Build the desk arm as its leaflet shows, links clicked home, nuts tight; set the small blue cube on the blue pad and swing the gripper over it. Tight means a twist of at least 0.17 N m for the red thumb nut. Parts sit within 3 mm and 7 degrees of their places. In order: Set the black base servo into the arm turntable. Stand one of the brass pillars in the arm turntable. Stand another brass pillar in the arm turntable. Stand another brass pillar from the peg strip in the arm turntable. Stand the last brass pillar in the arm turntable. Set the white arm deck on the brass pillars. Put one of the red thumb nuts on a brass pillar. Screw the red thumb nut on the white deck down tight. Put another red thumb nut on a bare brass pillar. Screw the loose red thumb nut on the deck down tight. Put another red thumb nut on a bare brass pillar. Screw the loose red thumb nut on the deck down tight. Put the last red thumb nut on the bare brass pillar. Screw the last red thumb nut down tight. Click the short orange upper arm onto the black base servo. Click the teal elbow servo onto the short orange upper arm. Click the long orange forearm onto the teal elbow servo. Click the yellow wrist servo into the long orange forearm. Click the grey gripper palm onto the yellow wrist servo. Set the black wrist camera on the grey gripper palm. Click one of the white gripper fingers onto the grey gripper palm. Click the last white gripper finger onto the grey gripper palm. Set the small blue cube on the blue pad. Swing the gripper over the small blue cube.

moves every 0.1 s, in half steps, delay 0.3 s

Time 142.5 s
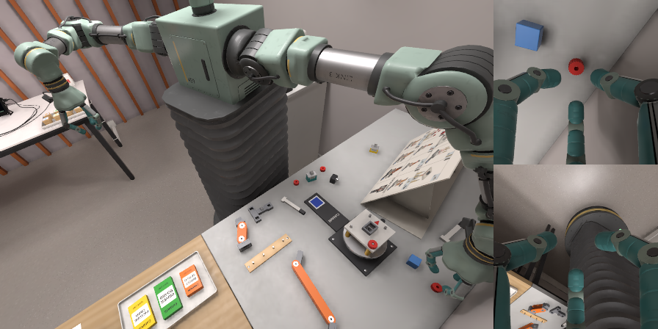C546 R339600415500600500566500575044t500470646i526515646m474515646e332542485 L600661294503600496600498506035t500526647i522487647m478488647e566547327

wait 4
L500514500
L499534496
L499550496
L501554496
L502550498
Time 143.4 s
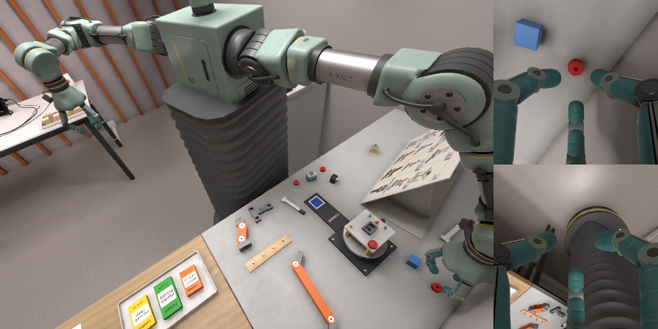C546 R339600415500600500566500575044t500470646i526515646m474515646e332542485 L600663294503600496600498506035t500526647i522487647m478488647e567550327

L502542500t500495500i496503500m505502500
L500526502t500494500i495503500
Lt500494500i495503500m505503500
Lt500494500i495503500m505503500
Lt500494500i495503500m505503500
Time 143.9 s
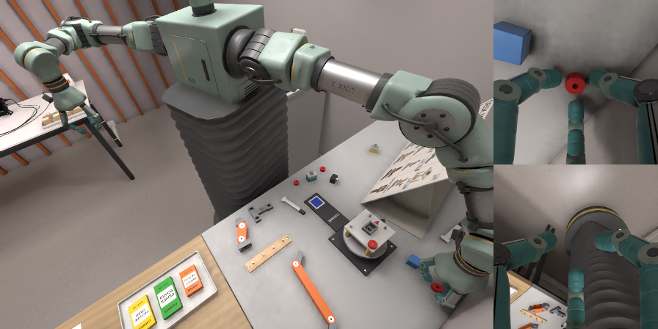C546 R339600415500600500566500575044t500470646i526515646m474515646e332542485 L600674293503600496600498506028t500522647i519489647m481489647e570562331

Lt500494500i495503500m505503500
Lt500498499i497502499m503502499
L500498502t500495497i493504496m507504496
Lt500492495i489506493m511506493
Lt500490495i488507493m512507493
Lt500491496i489506494
